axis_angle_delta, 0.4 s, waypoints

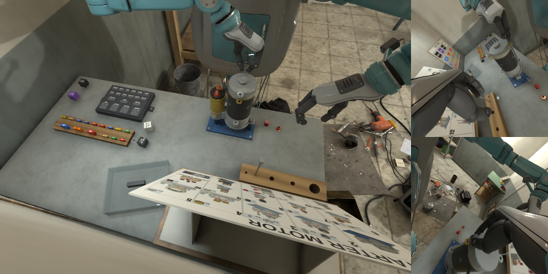R 340 58 253, 0 1 -100, 8 100 1, 0, tips 15 36 124, 16 58 126, 6 44 70. L 495 249 262, 0 0 -100, -24 97 0, 36, tips 15 -21 124, 24 -72 125, 6 -72 125. Base. Camera 847 83 668, -49 -16 -85, -26 97 -4

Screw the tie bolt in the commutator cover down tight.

right position: 0.0 0.0 0.0; rotation: 0.01 0.00 -1.00 45.9; gripper: 0.0; thumb: 0.1 0.9 -0.3; index: 0.2 -1.0 -0.4; middle: 0.0 0.0 -0.5
left position: 0.0 0.0 0.0; gripper: 3.6; thumb: 0.0 0.0 0.0; index: 0.0 0.0 0.0; middle: 0.0 0.0 0.0
base: 0.0 0.0 0.0
